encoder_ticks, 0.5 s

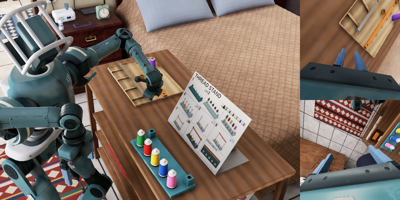R joints -21 137 34 99 -47 87 -149, 415 -290 368, 0 0 -100, 0 100 0, 110. L joints 102 82 -118 117 71 -102 27, 307 472 109, -24 44 -86, 22 89 40, 28. Torso joints 370. Base. Camera 953 -899 1220, -35 72 -60, 90 43 0
1810,3608,2432,3177,1517,3036,350,110,3207,2980,707,3384,2858,882,2352,28,370,0,0,2048

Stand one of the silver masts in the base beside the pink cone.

1810,3609,2432,3177,1517,3036,351,110,3173,3201,734,3366,2774,859,1927,28,370,0,0,2048
